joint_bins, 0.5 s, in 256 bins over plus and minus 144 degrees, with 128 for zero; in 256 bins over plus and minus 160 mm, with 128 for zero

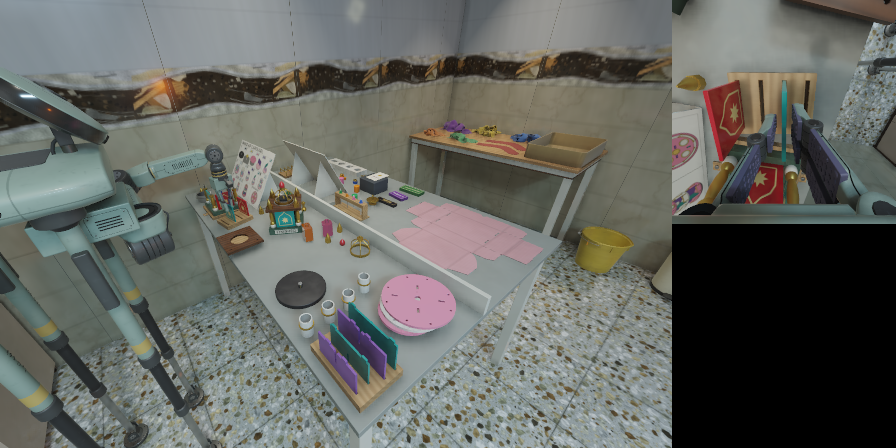R joints -100 103 77 110 73 97 67, 554 307 92, 0 0 -100, -98 -18 0, 18. Torso joints 574. Base. Camera 265 -942 663, 51 70 -51, 79 -61 -4

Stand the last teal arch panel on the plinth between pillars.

128 128 128 128 128 128 128 0 128 128 128 128
